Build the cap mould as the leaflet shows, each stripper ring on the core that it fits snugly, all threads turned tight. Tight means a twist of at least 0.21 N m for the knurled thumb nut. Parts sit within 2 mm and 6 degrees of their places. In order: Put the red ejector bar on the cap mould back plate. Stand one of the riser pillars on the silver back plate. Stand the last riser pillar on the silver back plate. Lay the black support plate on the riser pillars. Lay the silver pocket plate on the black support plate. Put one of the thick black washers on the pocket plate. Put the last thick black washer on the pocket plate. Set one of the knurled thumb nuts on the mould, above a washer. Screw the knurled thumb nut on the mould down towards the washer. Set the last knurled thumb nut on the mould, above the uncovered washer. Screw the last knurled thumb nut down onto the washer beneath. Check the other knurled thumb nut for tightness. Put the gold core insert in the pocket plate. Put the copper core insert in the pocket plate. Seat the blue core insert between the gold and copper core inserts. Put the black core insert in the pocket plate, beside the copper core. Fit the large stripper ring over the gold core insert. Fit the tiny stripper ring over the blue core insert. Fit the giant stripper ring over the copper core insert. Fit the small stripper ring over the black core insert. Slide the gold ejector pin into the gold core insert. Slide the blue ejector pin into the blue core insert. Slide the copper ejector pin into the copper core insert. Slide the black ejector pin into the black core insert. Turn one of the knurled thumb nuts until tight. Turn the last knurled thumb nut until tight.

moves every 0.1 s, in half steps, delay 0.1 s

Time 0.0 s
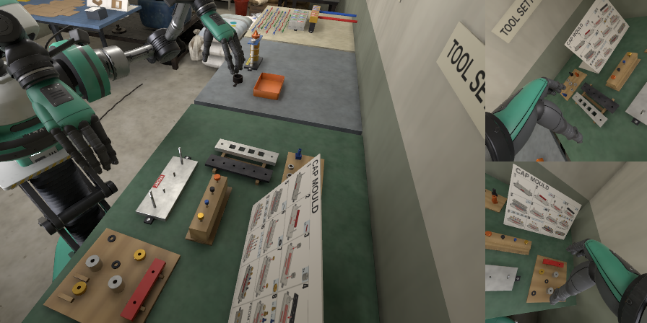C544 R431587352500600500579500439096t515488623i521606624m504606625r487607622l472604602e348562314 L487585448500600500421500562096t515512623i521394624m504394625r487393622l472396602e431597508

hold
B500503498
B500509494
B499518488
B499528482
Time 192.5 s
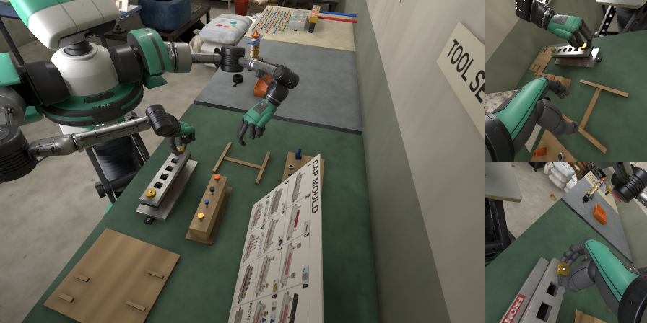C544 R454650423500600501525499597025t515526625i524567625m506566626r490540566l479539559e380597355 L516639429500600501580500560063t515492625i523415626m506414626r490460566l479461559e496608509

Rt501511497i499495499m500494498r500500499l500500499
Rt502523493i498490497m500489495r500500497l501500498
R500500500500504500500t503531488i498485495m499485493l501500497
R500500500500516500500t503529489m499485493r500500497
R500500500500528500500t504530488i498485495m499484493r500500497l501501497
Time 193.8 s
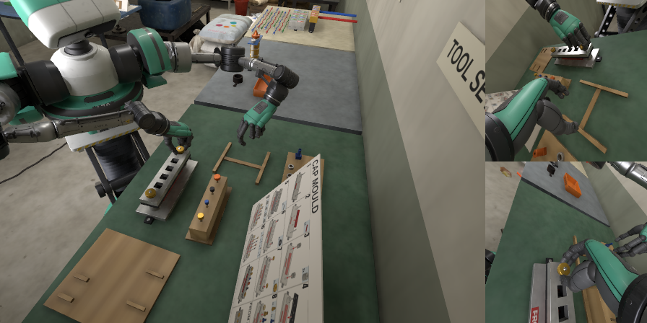C544 R454650423501600501569499572020t510529624i524564625m506565625r491541557l479540552e373585353 L516639429500600501580500560063t515492625i523415626m506414626r490460566l479461559e496607509

Rt512529489m499483493r499501499l500501499
R502498499500502500500
Rt513530489r499502499
hold
Rt510523492i498490497m501488495
Rt503508498i499496499m500496498r500499500
Rt499500500i500501500m500501500
Rt499499500i500501500m499501500
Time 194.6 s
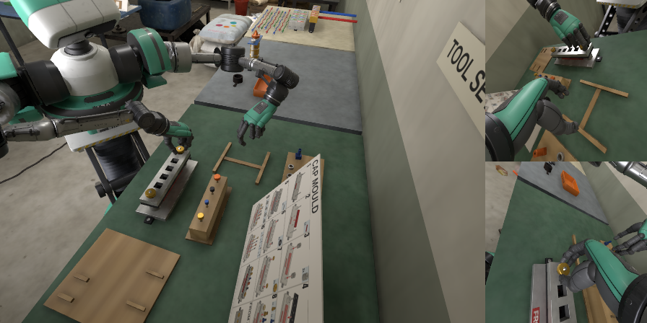C544 R454650423501600501570498571021t511528624i525564625m505566625r490542556l478541551e373585353 L516639429500600501580500560063t515492625i523415626m506414626r490460566l479461559e496607509

Rt500499500i500502500m500502500
Rt500498500i500502500m500502500
Rt501494500i499506500m500505500r500500502l500499501
Rt503492500i499509500m500506500r500500504l500499503
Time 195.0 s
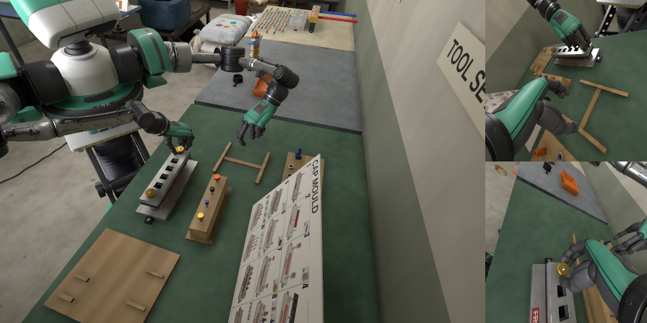C544 R454650423501600501570498571028t511525624i525568625m505569625r490541556l478541551e373584353 L516639429500600501580500560063t515492625i523415626m506414626r490460566l479461559e496607509

Rt503495500i499506500m501505500r500501505
Rt503498500i500502500r500499506l501499506
R498498501r500500504l500500504
R496480497l500500503
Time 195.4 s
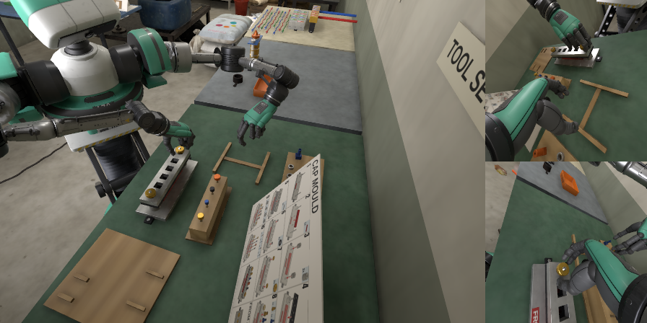C544 R454650423501600501570499571039t514520624i524574625m506574625r490541563l478540557e373584353 L516639429500600501580500560063t515492625i523415626m506414626r490460566l479461559e496607509

R496460491500504500500r500500502l500500502
R481448467500514500500e460466491
R466448441500522500500
R456450424500530500500r500499501l501500501
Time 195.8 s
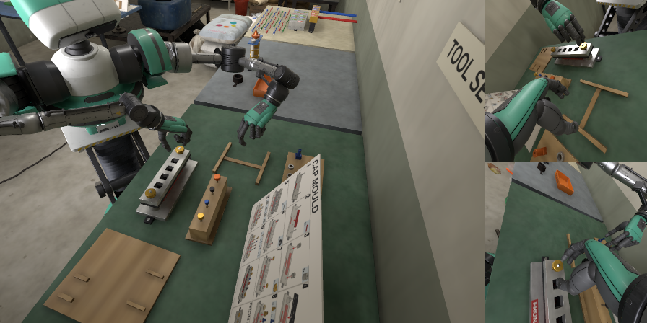C544 R450640416501600501577498564038t514520624i524574625m506574625r490541565l478540558e364579351 L516639429500600501580500560063t515492625i523415626m506414626r490460566l479461559e497608509

R450454416501534502500
R448456412499534503500e399476489
R451456413498534501500l500499501e403482497
R451456413500534500500e403488503
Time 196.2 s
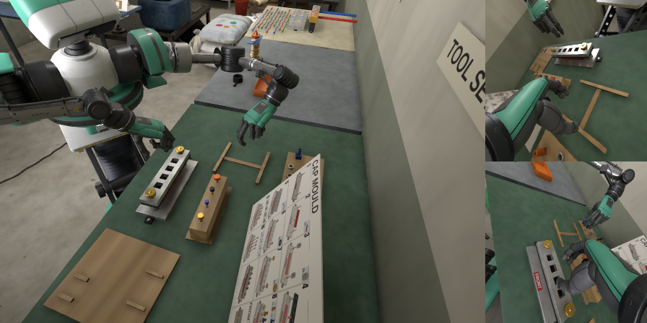C544 R440630397502600501591498542038t514520624i524574625m506574625r490540566l479539559e342574348 L516639429500600501580500560063t515492625i523415626m506414626r490460566l479461559e496607509

R450458411501534502500
R450458411499534503500
R450458411499534503500
R450456411499534503500
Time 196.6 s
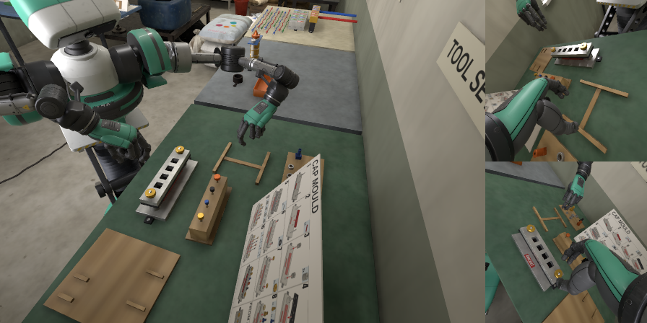C544 R429621378502600501598498518038t514520624i524574625m506574625r490540566l478539560e323575350 L516639429500600501580500560063t515492625i523415626m506414626r490460566l479461559e496607509

R450456411499534503500e435506518
R451462413500534500500e441508520
R455470417500532500500e451510517
R465490437499524503500
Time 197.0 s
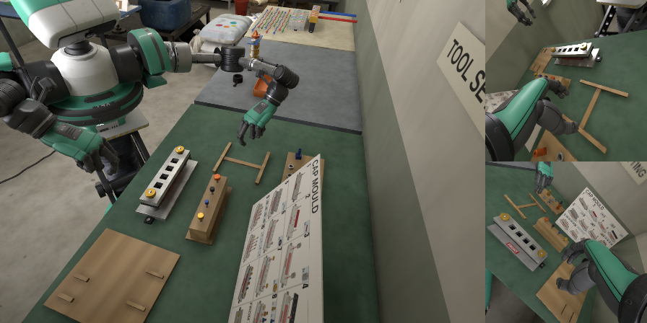C544 R418613359502600501600498493038t514520624i524574625m506574625r490540566l478539560e310578354 L516639429500600501580500560063t515492625i523415626m506414626r490460566l479461559e496607509

R478510460499516503500
R491514482
hold
hold
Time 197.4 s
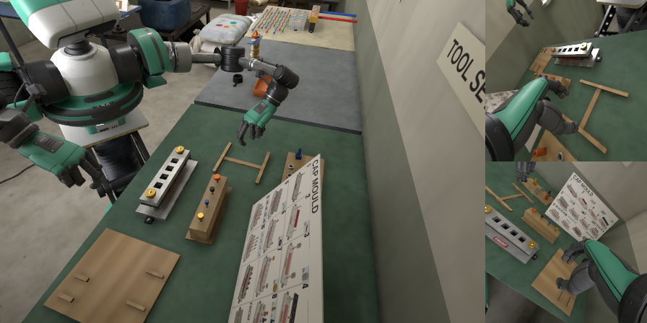C544 R416614354501600501599499485038t514520624i524574625m506574625r490540566l478539560e307579354 L516639429500600501580500560063t515492625i523415626m506414626r490460566l479461559e496607509

R500498500
L503500501500498500500
L521504507500488500500
L545508514500476500500t500498500i500501500m500503500
L570512519500462500500t500493500i500506500m500509500
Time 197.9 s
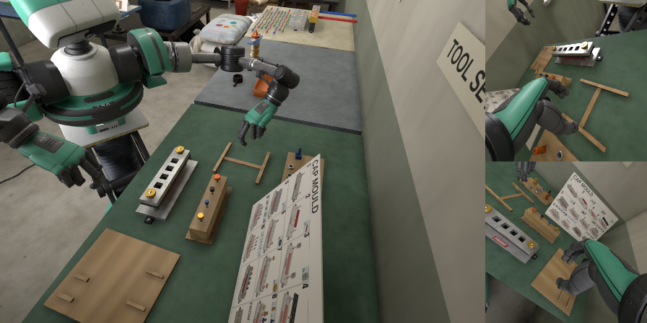C544 R416614353501600501599499486038t514520624i524574625m506574625r490540566l478539560e307579354 L519639430500600501576500565063t515492625i523415626m506414626r490460566l479461559e496607511

L589516519500452500500t500489500i500510500m500512500
L600516509499446498500t500489500i500510500m500513500
L601516497499444498500t500490499i500511499m500506499
L602514486499444498500t500497499i500507499m500505499
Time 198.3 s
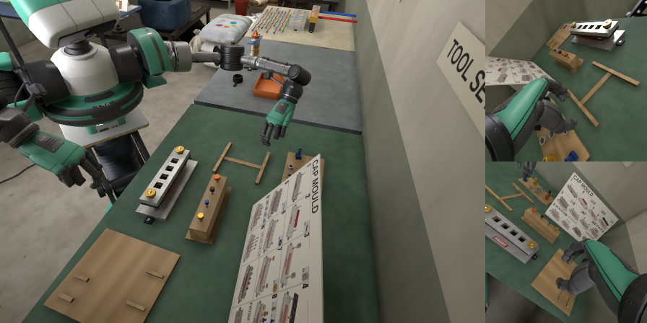C544 R416614354501600500599499486038t514520624i524574625m506574625r490540566l478539560e307579354 L538643433499600500548500588040t515481625i523425626m506427626r490460566l479461559e496608509

L603512478501444497500t500497500
L601514475501444497500t500501500i500499500m501500500
L597518475501446497500t500493499i500503500m500503499r500500499l500500499
L584522477501450497500t500499500i500501500m500501500r500499500l500500501
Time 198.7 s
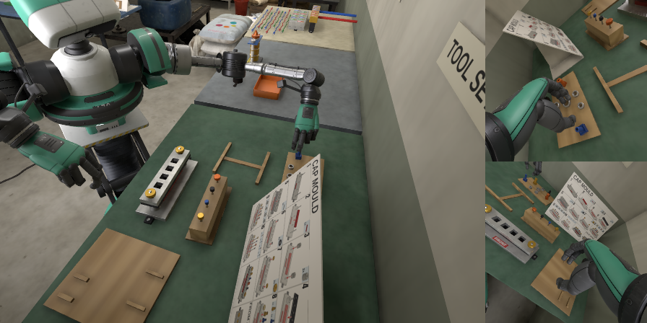C544 R416614354501600500599499486038t514520624i524574625m506574625r490540566l478539560e307579354 L560646429499600500508500600033t515478624i523430625m507430625r490460566l479461559e499611497

L570524479500458496500t500493499i500503500m500504499r500500499l500500499
L547522486500474496500t501483496i499508498m500509498r500500497l500500498
L524516490499486498500t500497500i500501500m500501500r500501500l501500500
L509510496499494498500t500506501i501497500m500497501r500500501l500500501
